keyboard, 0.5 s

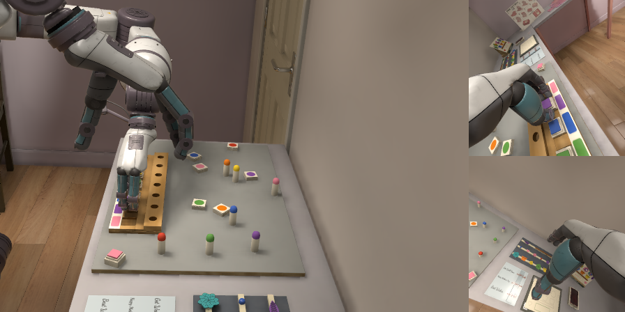R -126 333 705, 0 100 0, 100 0 7, 119, tips 21 -14 152, 30 130 154, 6 130 155. L -198 667 1088, 0 100 0, -7 0 100, 28, tips 21 -33 153, 34 -81 154, 9 -82 154. Base. Camera 722, 3 44 90, 100 -8 0

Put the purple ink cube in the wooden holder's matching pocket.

L> d2 f3 s2 i5 j5 x15
